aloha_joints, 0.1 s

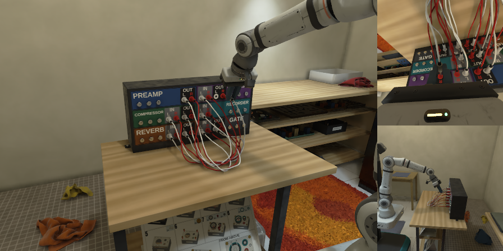R joints -14 4 104 -15 40 26, 625 93 211, 54 -4 -84, 6 100 0, 11. Torso joints 300. Base. Camera -156 487 422, 90 -27 -35, -29 -96 -1
[-0.238, 0.068, 1.816, -0.260, 0.702, 0.450, 0.10, 0.300, 0.000, 0.000, 0.000]

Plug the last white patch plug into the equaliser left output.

[-0.212, 0.121, 1.776, -0.126, 0.656, 0.219, 0.00, 0.300, 0.000, 0.000, 0.000]
